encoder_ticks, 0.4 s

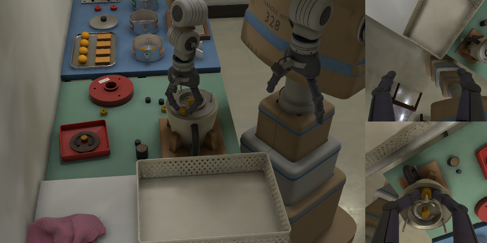R joints 109 8 -114 97 -66 15 -119, 384 -117 176, 0 0 -100, 44 -90 0, 24, tips 0 -20 146, 0 21 147. L joints 149 27 -119 114 -70 46 -98, 332 223 381, 0 0 -100, 0 -100 0, 126, tips 0 75 146, 0 -74 147. Torso joints 480. Base. Camera 1102 774 1103, -47 -59 -65, -78 63 0
3290,2144,747,3147,1293,2218,696,24,0,-20,146,0,21,147,3742,2353,693,3342,1250,2568,930,126,0,75,146,0,-74,147,480,0,0,2048

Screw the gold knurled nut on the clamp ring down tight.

3312,2149,759,3154,1281,2238,698,27,0,-21,146,0,22,146,3742,2353,693,3342,1250,2568,930,126,0,75,146,0,-74,147,480,0,0,2048
